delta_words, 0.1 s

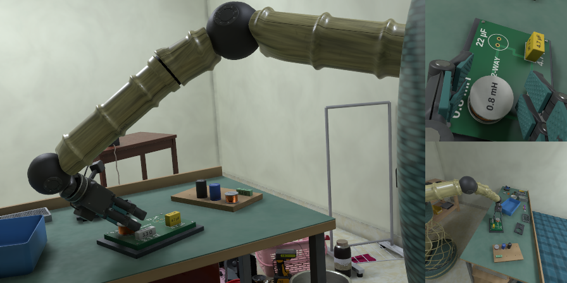R -230 359 1125, 54 63 55, 71 1 -71, 61. Camera 421, -1 17 99, 100 8 0

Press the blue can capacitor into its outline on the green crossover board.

R up 14 away 1 tipaway 0
